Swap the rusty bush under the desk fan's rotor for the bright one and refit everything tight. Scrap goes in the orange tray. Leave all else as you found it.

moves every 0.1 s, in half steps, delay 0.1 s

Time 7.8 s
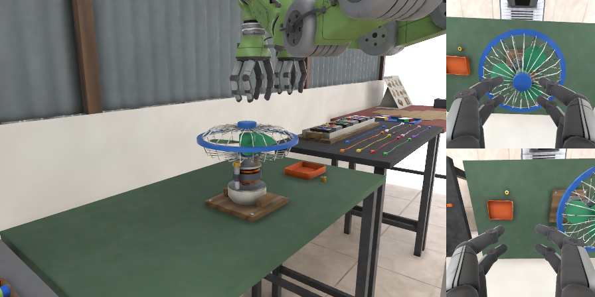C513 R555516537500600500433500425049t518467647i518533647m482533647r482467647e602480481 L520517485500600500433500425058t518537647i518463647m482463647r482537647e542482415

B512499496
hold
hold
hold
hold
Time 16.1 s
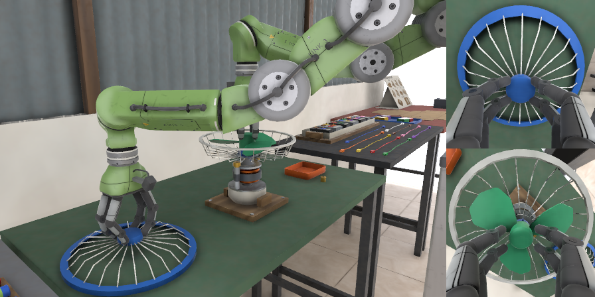C513 R518541484500600500501500400045t518470647i518531647m482531647r482469647e592497471 L452580419500600500433500425032t520524645i518476646m482477646r482523646e526507399

Rt500506500i500495500m500495500r500505500 L504504498t500501500i500498500m500498500
Rt500506500i500495500m500495500r500505500 Lt500501500i500498500m500498500r500501500
Rt500506500i500495500m500495500r500505500 Lt499505500i500494500m500493500r500506500
Rt500506500i500495500m500495500r500505500 Lt499512500i500488500m500486500r500513500
Rt500506500i500495500m500495500r500505500 Li500487500m500484500r500515500
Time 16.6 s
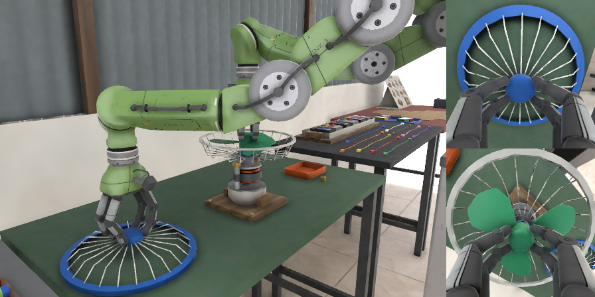C513 R518542484500600500500500400028t518479647i518523647m482523647r482477647e592497471 L452580419500600500433500425040t520528646i518473646m482474646r482526646e526507399

Rt500500499i500499500m500499500r500502500 Lt500505500i500488500m500485500r500513500
R502500500t500516493i500476490m500476490r500523490 Li500491501m500489500r500509500
Rt500531482i500456473m500456473r500543474 Lt500499501
Rt500541473i500447458m500446457r500553458 Lm500503501r500502501
Ri500449460m500448460r500552460 Lm500506501r500496501
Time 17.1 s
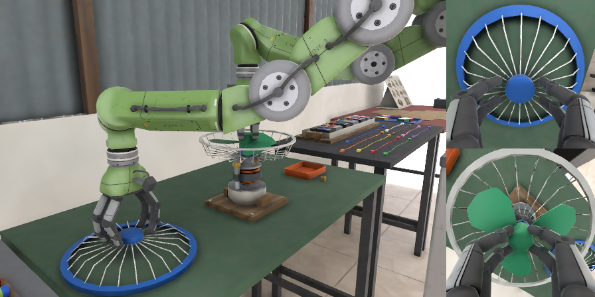C513 R518543484500600500500500400019t519483646i518518646m482520646r482481646e592498471 L452581419500600500433500425061t519537646i518461646m482456646r482542646e526507399

Rt499538475 Li500498501m500506500r500494500
Rt498537475r500550461 Li500500501m500506500
Rm500448460 Li500502500m500506500r500493500
R502494500 Li500503500m500506500r500493500
Li500503500m500506500
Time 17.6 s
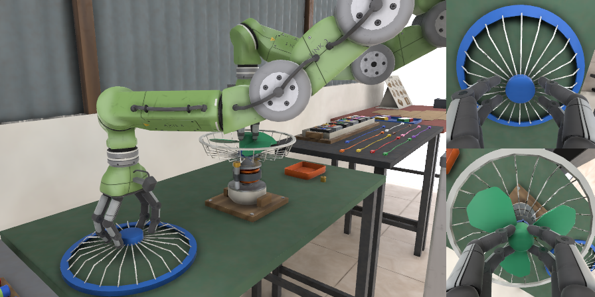C513 R518543484500600500500500400017t520485645i518518645m482519645r482483645e592498471 L452581419500600500433500425062t519537647i518458647m482460647r482540647e526507399

Li500503500r500495500
Li500504500r500495500
hold
Li500504499m500504499
R502490498 L504490498i500505499
R502480498 L504470500
R500466500 L511448513500518500500t500495500i500504500m500504500r500495500
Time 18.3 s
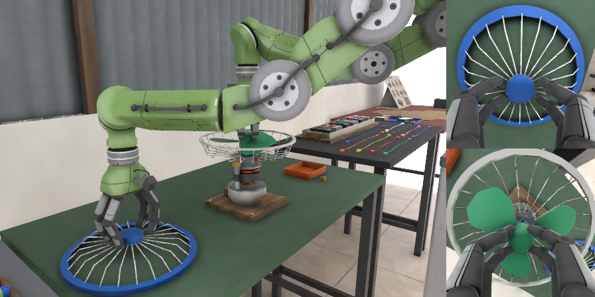C513 R518542484500600500500500400017t520485645i518518646m482519645r482483645e592497471 L453580419500600500434500425058t519537647i518463646m482466646r482535647e527507399

R504458498 L530440534500550500500i500505501m500503501r500497500
R508460505 L545440555498578500500t500499499i500502500m500501500
R507458514500504498500 L552438567498592500500t500492498i500512498m500511498r500488497
R505468540500510500500t498537476i501448459m501448460r501550461 L554438572500596500500t500498500i500501500m500501500r500499500
R507486577500520500500 L552438571500600498500m500498501
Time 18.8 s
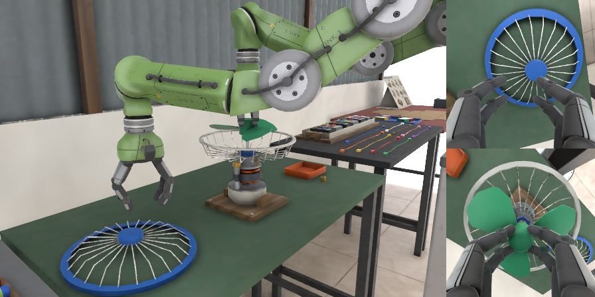C513 R518532486500600500499500400017t520485645i518518645m482519645r482483645e591492472 L460565429500600499405499467046t519532646i518470646m482471646r482529646e532503400

R512500599500526500500 L554440570500600498500r500506501
R513504607500528500500 L556440570500600498500
R515504607502528500500 L560438568500600498500m500499500
R513502607502530500500e483492539 L562438562500598498500e502480506
R513504607502530500500 L564444560500600498500
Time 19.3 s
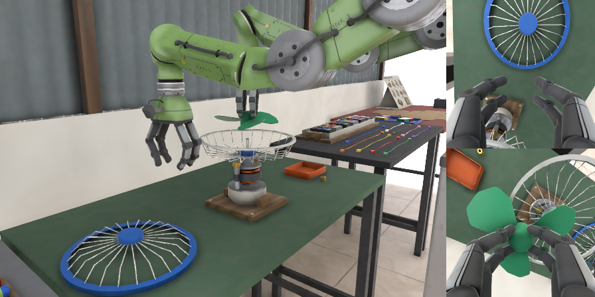C513 R521531514500600499474499403017t520485645i518518645m482519645r482483645e587490482 L476547450500600499423500564045t519530647i518469647m482469647r482531647e537494403

R513502605502528500500 L564456560502600498500
R511506603502528500500e488496527 L564470560502600498500e505488514
R512510601502528500500 L564486558500598498500e505502516
R510530589502524500500e486496531 L567496556500598500500e505500516
R508558569502518500500e495496520 L571498553500600500500e507500514
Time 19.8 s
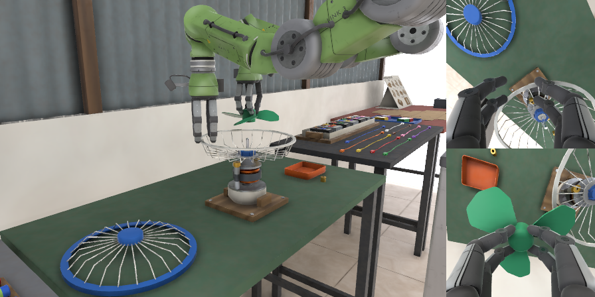C513 R524533540500600499452500413017t520485645i518518645m482519645r482483645e582488493 L492538465500600500497500600046t519530647i518469647m482469647r482531647e538492406

R507580551502514500500e499500512 L573496551502600498500e507498514
R505592542502512502500 L573498549502598498500
R503598540502512502500i501448459m501448460r501550461e497516514 L571498549500596498500e507498522
R503598540502510502500i501448459m501448460r501550461 L567500546500592498500
R503598540500510500500i501448459m501448460r501550461 L552504537502570498500
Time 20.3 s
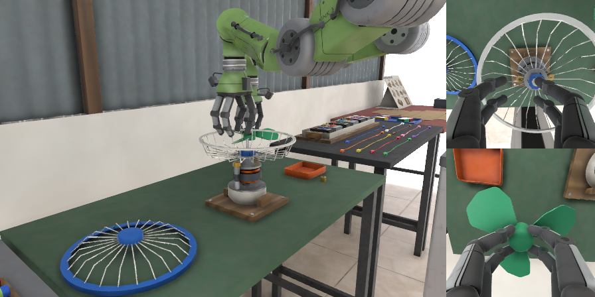C513 R525554555500600500440500420017t520485645i518518645m482519645r482483645e580489501 L511538479500600499578501562046t519530647i518469647m482469647r482531647e541491410

R503598540502512500500i501448459m501448460r501550461 L527512518502536500500
R502582530502510502500i501448459m501448460r501550461 L508514503502512500500
R501558512i501448459m501448460r501550461 L500510496
R500532500i501448459m501448460r502550461
Rt498536476i501448459m502448460r502550461 L500500496
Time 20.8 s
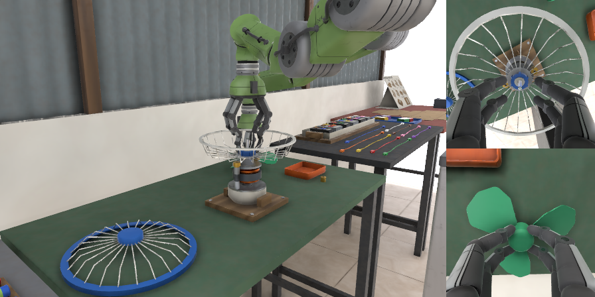C513 R526577565500600499433499426017t520485645i518518645m482519645r482483645e575492510 L518541485500600500595500532046t519530647i518469647m482469647r482531647e542491412

Ri502448459m502448460r502550461
R500498498i502448459m502448460r502550461
Ri502448459m502448460r502550461 L500500498
Ri502448459m502448460r502550461
Ri502448458m502448459r502550461
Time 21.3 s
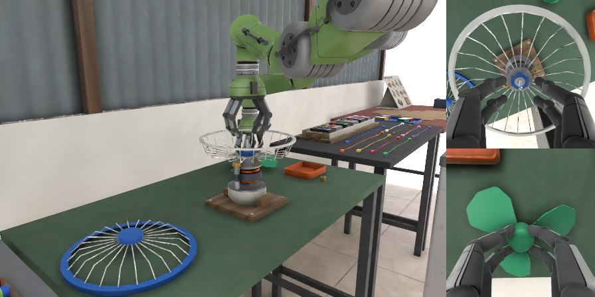C513 R526579565500600500433500425018t520485645i518518645m482519645r482483645e575492510 L518541485500600500594500533046t519530647i518469647m482469647r482531647e542491412

R498498496i502448458m502448459r502550461 L500498496
Ri502448458m502448459r502550461 L500498494
R500498496i502448458m502448459r502550461
Ri502448458m502448459r502550461 L500500498
Ri502448458m502448459r502550461
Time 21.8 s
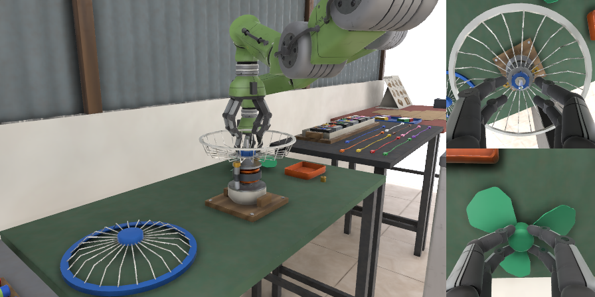C513 R526580564500600500433500425018t520485645i518518645m482519645r482483645e575492510 L518541484500600500594500533046t519530647i518469647m482469647r482531647e542491412

R500500498i502448458m502448459r502550461 L500500498500506500500
R502508498i502448458m502448459r502550461 L500510496500534500500
R502516498i502448458m502448459r502550461 L502520494500562500500
R502516496i502448458m502448459r502550461 L503524492500572500500
R500510498t498529484i502457472m502457473r502541474 L500526494500568500500
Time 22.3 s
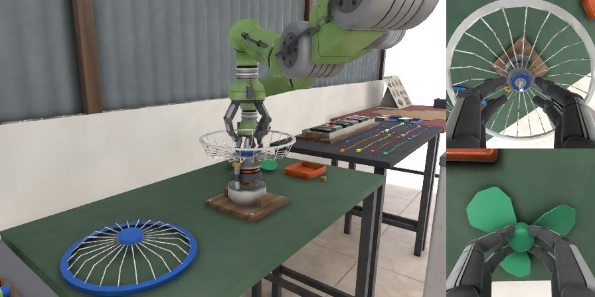C513 R526582565500600500433500425018t520485645i518518645m482519645r482483645e575492510 L518544484500600500600500502046t519530647i518469647m482469647r482531647e542491411

R500504498t499511496i501483494m501483494r501516494 L500536494500544500500
R500502498t500499500i500500501m500500501r500500501 L500540496500518500500t500497500i500503500m500503500r500497500
Rt500499500i500501500m500501500r500499500 L500532498t500495500i500505500m500505500r500495500
Rt500499499i500501499m500501499r500499499 L500520498i500505500m500505500
R502498498t500499499i500501499m500501499r500499499 L502508498t500495500i500505500m500505500r500495500
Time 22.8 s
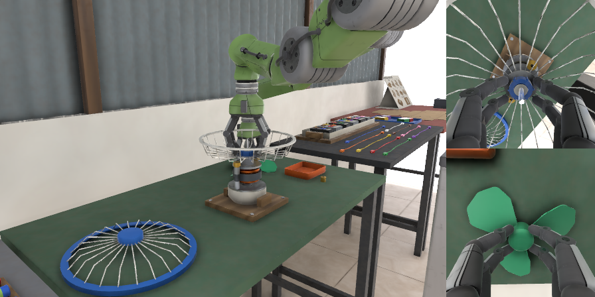C513 R526584565500600500433500425023t520482646i518521646m482522646r482480646e574493511 L518553484500600499597500475039t519527647i518472647m482472647r482528647e542493410

Rt500494500i500505500m500505500r500495500 Lt500495500i500505500m500505500r500495500
Rt499486501i500513500m500512500r500488500 Lt500495500i500505500m500505500
Rt499485501i500514500m500513500r500487500 Lt500495500i500505500m500505500r500496500
Rt499491501i500508501m500507501r500492501 Lt500495500i500506500m500506500r500495500
Rt499498501i500502501 Lt499500500
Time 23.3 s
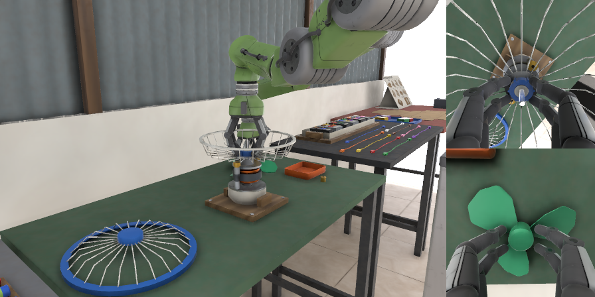C513 R526584565500600500433500425050t519467646i518533646m482533646r482468646e574493511 L518553484500600500597500475029t519521647i518476647m482476647r482523647e542494410

Ri500499500m500499500 Li500507499m500507499r500501500
L502504496i500508499m500508499
Ri500499500
Li500507499m500507499
R500494498 L504504496500496498500i500507499m500507499
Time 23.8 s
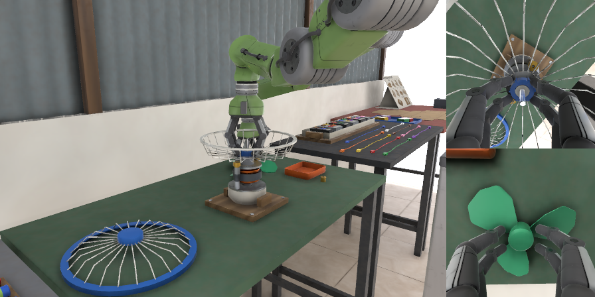C513 R526584565500600500433500425050t518467647i518533647m482533646r482467647e574493511 L517553484499600500597501476028t518522647i518479648m482479648r482524647e542494410

R500476498 L504504496500472498500i500508499m500508499
R504454494t500504500i500497500m500498500r500503500 L502504496498448498500i500503500m500505499
R518442475t500509500i500492500m500492501r500509500 L504504494498436498500t501491497i500509496m500513495r500490497
R531436456t500513500i500488500m500488501r500512500 L505504492500430498500t501490497i500511496m500515495r500488497
R540434440t500506500i500489500m500488500r500511500 L504504494500414500500t501490497i500512495m500516494r500488496
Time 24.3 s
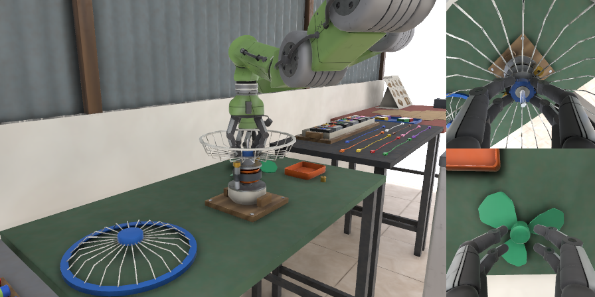C513 R528574562499600500433500425039t518474647i518528647m482529647r482472647e578493507 L517553484500600500599500512023t518522647i518483647m482481647r482522646e542495411

R544430433t500505500i500495500m500494500r500506500 L502500496500396500500t500490497i500514495r500489497
R545432431t500504499i500496499m500495499r500504499 L502500496500390500500t500489496i500515494m500513495r500488496
R542432433t500511497i500488496m500488496r500512496 L502500498500390500500t500488496i500516493m500515495r500487496
R544434433t500501500i500498500m500499500r500501500 L502500498500390500500t500487495i500518492m500516494r500486495
R544432433 L502500498500390500500i500519492m500517494r500485495
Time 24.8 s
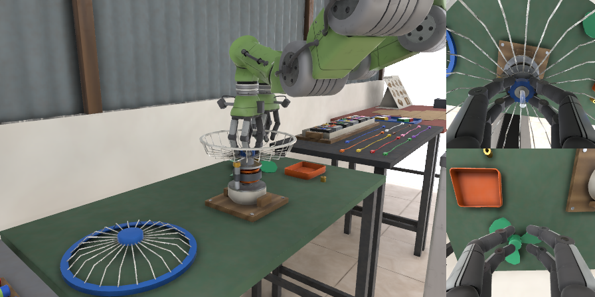C513 R539555544499600501433500425013t518486645i518515645m482515645r482485645e592495490 L518553484500600500547500588022t518521646i518483646m482483646r482521646e542499411

R547432431i500505502 L500500498500390500500t500486495i500520491m500518493r500483494
R547432431 L500498500500390500500t500485495i500522491m500519492r500482494
R544432433e541490455 L500498500500390500500t500484494i500523490m500520491r500481493e498506506
R540438438e535498462 L500498500500390500500i500524489m500522490r500480492e500498502
R525462459 L498498500500390500500t500483493i500525488r500478491
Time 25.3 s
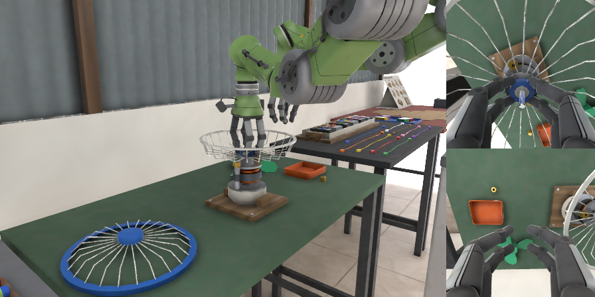C513 R552537527499600501433500425021t518482647i518519647m482519647r482481647e605492475 L518553483500600499449501586021t518520646i518483646m482484646r482521646e542503412

L498498500500390500500t500482493i500527487m500524489r500477491
R500500496498500498500 L498498500500390502500t500481492i500528486m500525488r500476490
L496498500500390502500t500480492i500529486m500526488r500475490
L496498498502390500500i500530485m500528487r500474489
L496498498502390500500t500479491i500532483m500529485r500473488
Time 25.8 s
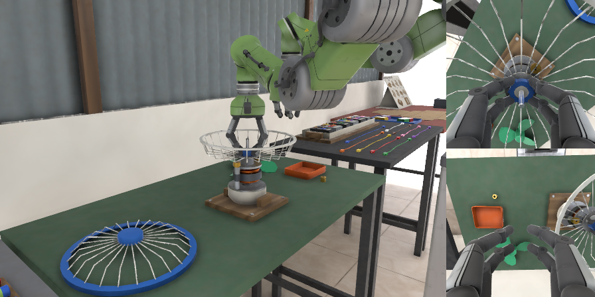C513 R554534523500600500433500426021t518482647i518519647m482519647r482481647e608491472 L518553484500600499400500500021t518520646i518483646m482483646r482520646e542506412

L496498498500390500500t501478490i500533482m500530484r500472487
L496498496500390500500i500534482m500531484r500471487
L496496496500390502500t501477490i500535481m500533483r500470486
L496496496500390502500t500476489i500536480m500534482r500469485
L496496496500390500500t500475488i500537478m500535480r500468484
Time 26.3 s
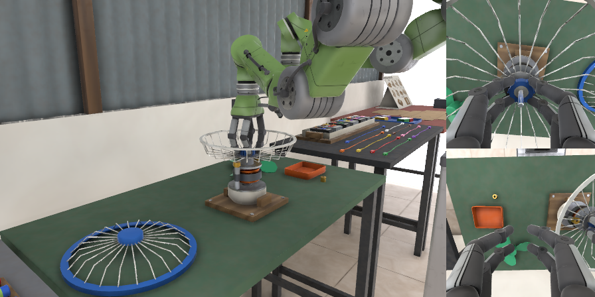C513 R554534524500600500433500426021t518482647i518519647m482519647r482481647e608491472 L518553484500600500448500415021t519519646i518483646m482483646r482520646e541510413

L496496494500390500500i500538478m500536480
R500498496 L496496494500390500500t500474488i500539477m500537479r500466483
L496496494500390500500t500473487i500540476m500538478r500465482
L496496494500390500500t500472486i500541474m500539476r500464480
L498496494500396500500t500478491i500533483m500531484r500472487
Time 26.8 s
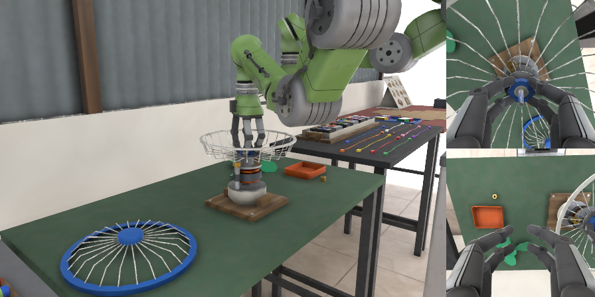C513 R554534524500600500433500425021t518482647i518519647m482519647r482481647e608491472 L518553484500600500555500416020t518519646i518483646m482484646r482519646e541514414

L499496492500436500500t500492498i500512496m500511496r500490497
L499496492500476500500t500501500i500499500m500499500r500501500
Lt500501500i500499500m500499500r500501500
Lt500502500i500499500m500499500r500502500
Lt500502500i500499500r500502500
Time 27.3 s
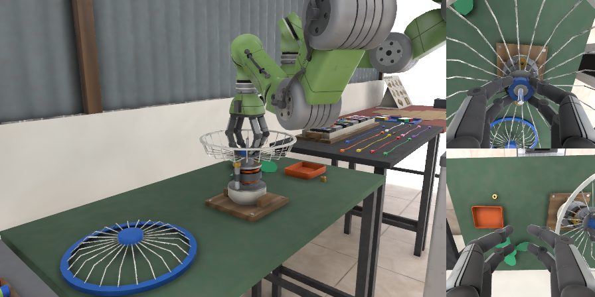C513 R554534523500600500433500425021t518482647i518519647m482519647r482481647e608491472 L518552484500600500577500436026t518521646i518480647m482480647r482521646e541515414

Lt500506500i500494499m500495499r500505500
Lt500508500i500489499m500489499r500508500
Lt500506500i500488499
Li500494500m500494500
Li500499500
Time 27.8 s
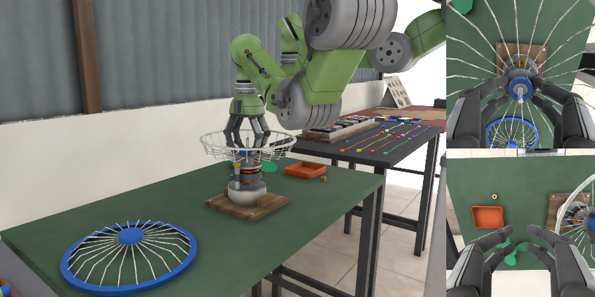C513 R554534523500600500433500425021t518482647i518519647m482519647r482481647e608491472 L518552483500600500577500436045t518529646i518469646m482470646r482529646e541515414

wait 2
Li500501500
L502500500500508500500
L502500498500546500500
L500498498500586502500
L500498498500604502500
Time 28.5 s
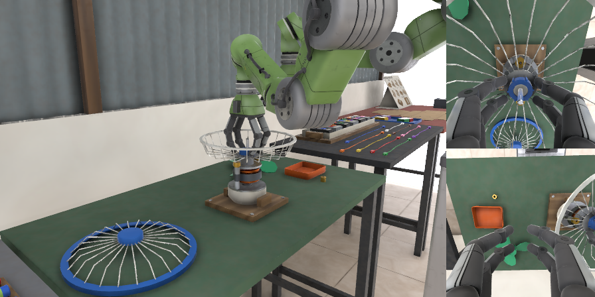C513 R554534523500600500433500425021t518482647i518519647m482519647r482481647e608491472 L518553484500600500567500426044t518530646i518470646m482470646r482530646e541514414

L500498498500606500500
L502500496500606500500
L500500498500606500500
L502500498500608500500
L500498498500608500500
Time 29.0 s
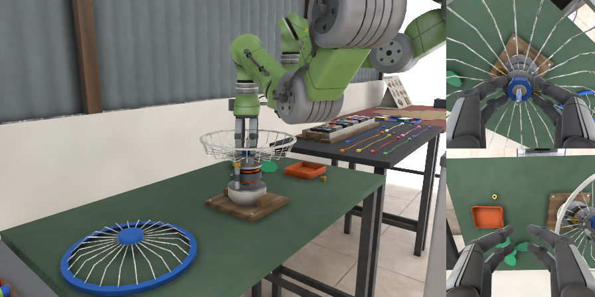C513 R554534523500600500433500425021t518482647i518519647m482519647r482481647e608491472 L518553484500600500475500403044t518530646i518470646m482470646r482530646e541511413

L500498498500608500500
L500498498500606500500
L502500498500606500500
L502500498500608500500
L502498498500608500500
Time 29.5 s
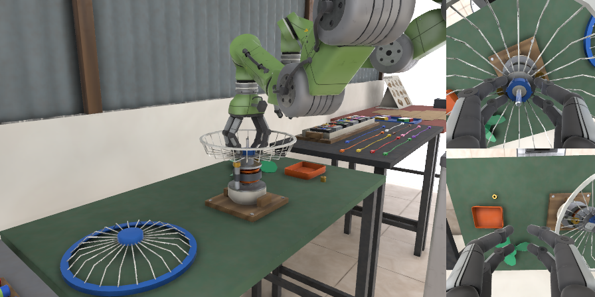C513 R554534523500600500433500425021t518482647i518519647m482519647r482481647e608491472 L518553484500600500405500470044t518530646i518470646m482470646r482530646e541508413

L500498498500606500500
L500500498502606500500
L500500498502608500500
L502498498500608500500
L502498498500606500500
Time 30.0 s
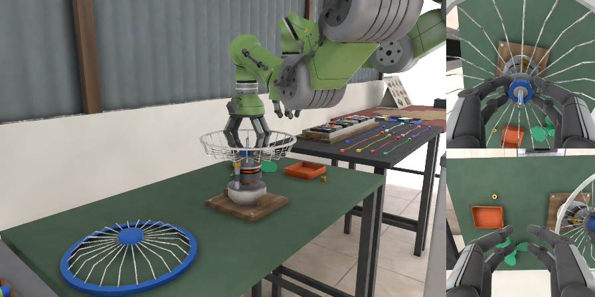C513 R554534523500600500433500425021t518482647i518519647m482519647r482481647e608491472 L518553484500600500424500565044t518530646i518470646m482470646r482530646e541505412

L500500498500608500500
L500498498502608500500
L500498498502608500500
L500498498500606500500
L502500498500606500500
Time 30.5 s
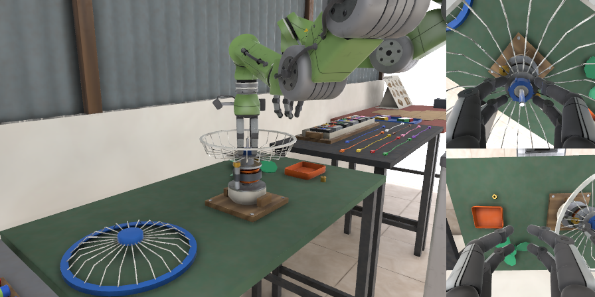C513 R554534523500600500433500425021t518482647i518519647m482519647r482481647e608491472 L518552484500600500514500599044t518530646i518470646m482470646r482530646e542501411

L502500498502608500500t500498500i500502500m500502500r500498500
L500500498502608500500t500495500i500505500m500504500r500496500
L500498498500600500500
L500498498500562500500t500495500i500505500m500504500r500496500
Lt500495500i500504500m500504500r500496500
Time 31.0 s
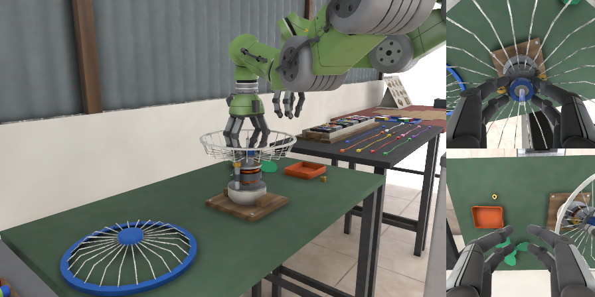C513 R554534523500600500433500425021t518482647i518519647m482519647r482481647e608491472 L518552484500600500590500543036t518526646i518473646m482473646r482527646e542497411

Lt500495500i500504500m500504500
L502498498500500500500t501500500i500504500m500504500r500496500
Lt500501500i500504501m500504501r500496501
Lt500501500i500504501m500504501
Li500505500m500504500r500501500
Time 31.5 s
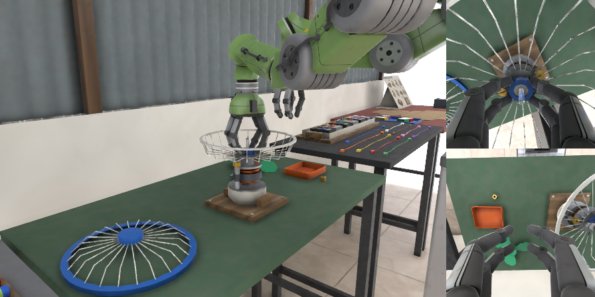C513 R554534523500600500433500425021t518482647i518519647m482519647r482481647e608491472 L518552484500600500594500534028t519523647i518479647m482478646r482522646e542496411

L500500498i500500499m500506500
L500500498500492500500m500506500
L500500498500454500500t500497499i500505498m500504499r500496499e500500498
L502500498500414502500t500491497i500514496m500511495r500487496
L502498498500396502500t500490497i500514496m500512495r500486496
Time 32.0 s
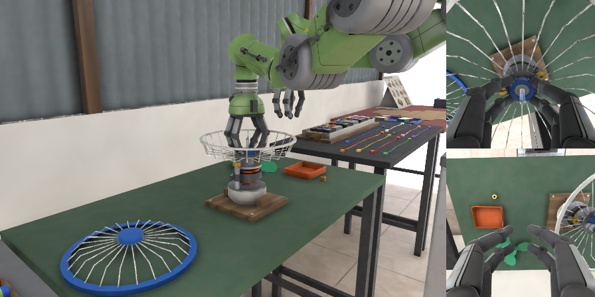C513 R554534523500600500433500425021t518482647i518519647m482519647r482481647e608491472 L518552484500600500588500547027t518523647i518480646m482482648r482523647e542496411

L500498498500392500500t500489496i500514495m500514494r500485495
L500498500502392500500t500488496i500516494m500516493r500484494
L500498500500392500500t500487495i500518493m500518492r500482493
L500496500500392500500t500486495i500520492m500520491r500480493
L498498500500390500500t500485495i500521491m500521491r500479492
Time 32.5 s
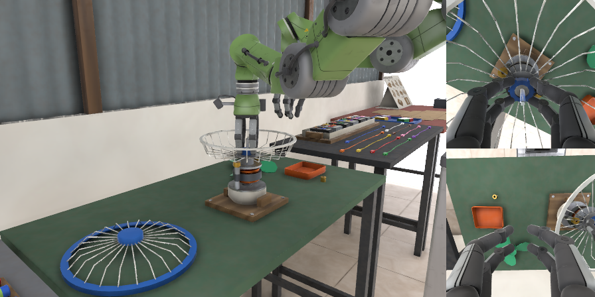C513 R554534523500600500433500425021t518482647i518519647m482519647r482481647e608491472 L518553483500600500508500600023t518521646i518483646m482483646r482521646e542500411

L498498500500390502500
L498496498500392502500t500486495
L496496498500392500500
L496498498500390500500
L496498498500390500500
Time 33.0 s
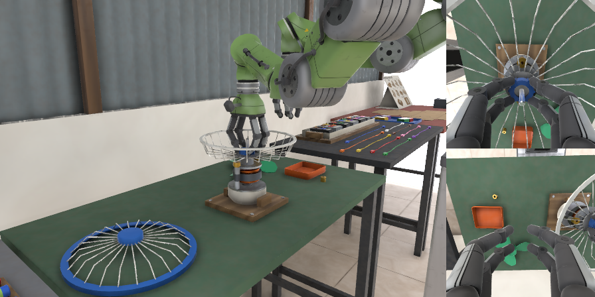C513 R554534524500600500433500426021t518482647i518519647m482519647r482481647e608491472 L518552484500600500420501560022t519521646i518483646m482483646r482520646e542505412

L496498496500392502500
L496498496500392502500
L496498496500392500500
L496498496500390500500
L496498494500390500500
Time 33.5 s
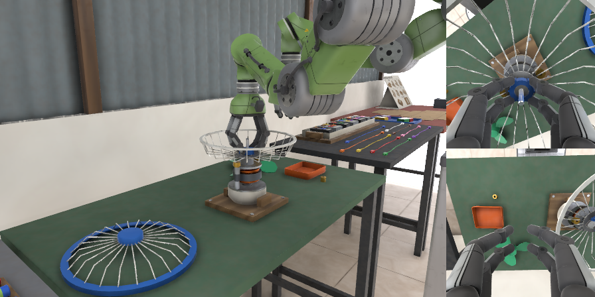C513 R554534524500600500433500426021t518482647i518519647m482519647r482481647e608491472 L518552484500600500407500463022t519521646i518483646m482483646r482520646e541509413

L496498494500392502500
L496498494500392502500
L498498494500392500500
L498498494500392500500
L498498494500390500500
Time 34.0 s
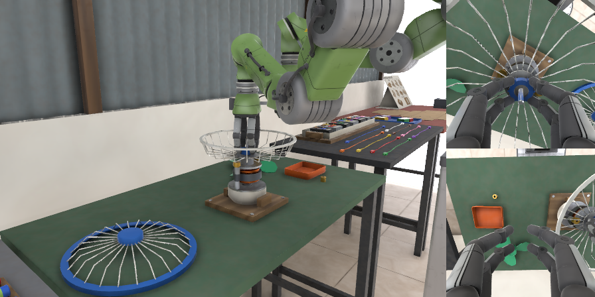C513 R554534524500600500433500425021t518482647i518519647m482519647r482481647e608491472 L518552484500600500483500402022t519520646i518482646m482482646r482520646e541512414

L498498494500390500500
L498498494500392500500
L500498494500398500500t500490497i500517494m500516494r500485495
L500498494500436500500t500497499i500506498m500506498r500495499
Lt500501500i500499500m500499500r500501500
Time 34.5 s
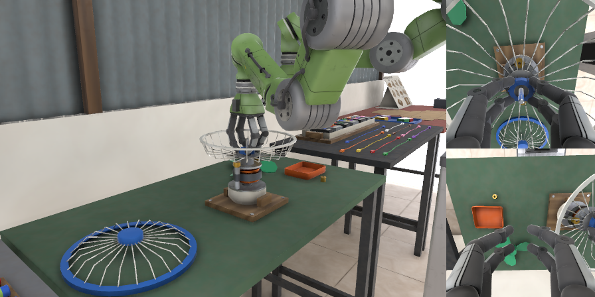C513 R554534524500600500433500425021t518482647i518519647m482519647r482481647e608491472 L518552484500600500573500432022t519520646i518482646m482482646r482520646e541515415

Lt500501500i500499500m500499500r500501500
L500498494500500500500t500502500i500499500m500499500r500502500
Lt500502500i500499500m500498500r500502500
L500500496t500506500i500494500m500493500r500506500
Lt500506500i500490499m500489499r500507500
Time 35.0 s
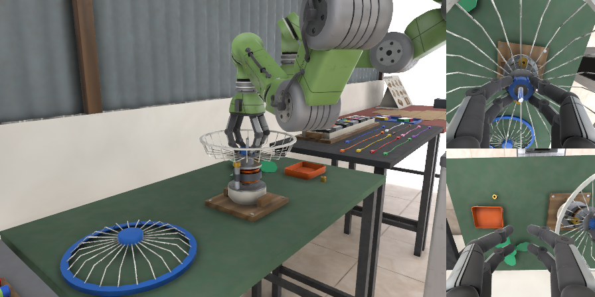C513 R554534523500600500433500425021t518482647i518519647m482519647r482481647e608491472 L518552484500600500580500440029t519523646i518479647m482479647r482523646e541516415

Li500490499m500492499
Li500495500m500496500
hold
hold
L502498498500546500500t500501500i500501500
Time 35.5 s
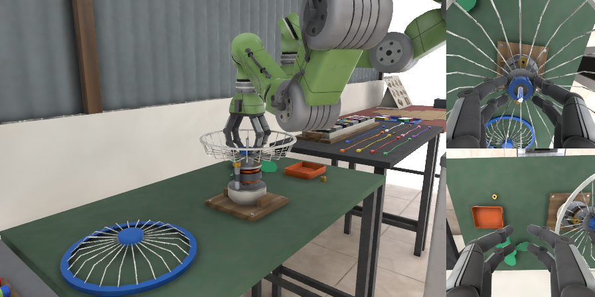C513 R554534523500600500433500425021t518482647i518519647m482519647r482481647e608491472 L518552483500600500580500440044t519529646i518469646m482470647r482529646e541516415

L502498498500590500500
L500500498500606500500
L500500498500606500500
L500498498500608500500
L500498498500608500500
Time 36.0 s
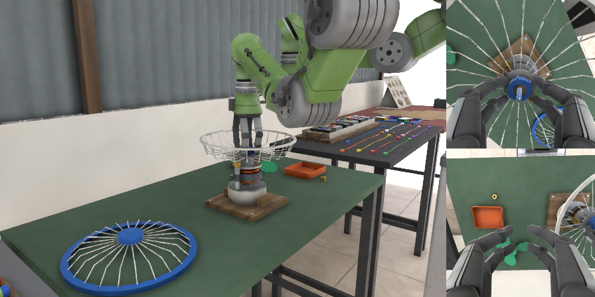C513 R554534523500600500433500425021t518482647i518519647m482519647r482481647e608491472 L518552483500600500510500400044t519530646i518470646m482470647r482529646e541514414

L500498498500606500500
L502500498500606500500
L502500498502606500500
L502498500502608500500
L500498498500608500500
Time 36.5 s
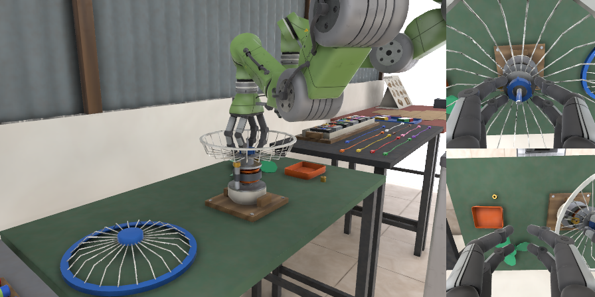C513 R554534523500600500433500425021t518482647i518519647m482519647r482481647e608491472 L518552484500600500421500439044t519530646i518470646m482470647r482529646e541511413

L500498498500606502500
L500500498500606500500
L500500498500606500500
L500498498500608500500
L502498498500608500500
